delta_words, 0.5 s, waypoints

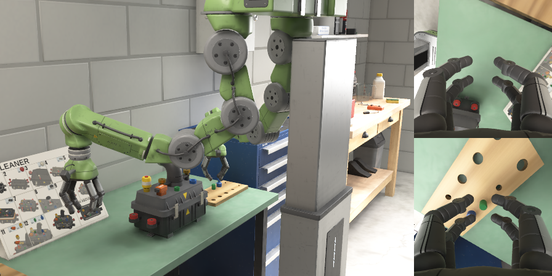R 36 620 1940, 0 100 0, -98 0 -19, 26, tips 19 -21 146, 18 21 146, -18 21 147, -18 -21 146. L -350 502 1265, 0 100 0, -96 0 28, 32, tips 18 24 146, 18 -24 147, -18 -24 147, -18 24 147. Base. Camera 1480, 0 23 97, 100 -1 0

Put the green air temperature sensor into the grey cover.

R left 1 down 47 near 1 open 1t500499500i500500500m500501500r500500500 L tipaway 0 open 1t500500500i500500500m500500500r500500500 B500500500
